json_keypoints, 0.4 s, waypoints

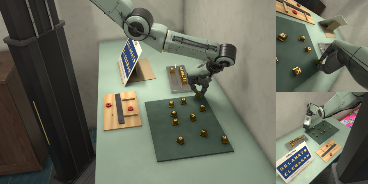R 540 247 51, 4 17 -98, -95 32 1, 4, tips 19 40 148, 21 73 150, 8 53 81, -14 49 72. Base. Camera 847 -740 757, -45 70 -56, 87 49 -8
{"arm": {"points": [534.6, 226.1, 169.3, 551.1, 242.8, 51.1, 528.2, 250.4, 51.4], "thumb": [19.5, 39.6, 148.2], "index": [21.2, 73.0, 149.8], "middle": [8.0, 52.6, 81.2], "ring": [-13.6, 48.9, 72.3]}, "base": [0.0, 0.0, 0.000]}

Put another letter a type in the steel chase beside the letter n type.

{"arm": {"points": [518.0, 236.5, 202.2, 535.4, 250.7, 83.9, 518.9, 261.9, 84.5], "thumb": [20.5, 48.5, 146.2], "index": [22.2, 64.1, 147.6], "middle": [8.1, 52.7, 76.8], "ring": [-13.6, 50.5, 68.3]}, "base": [0.1, 0.0, -0.001]}
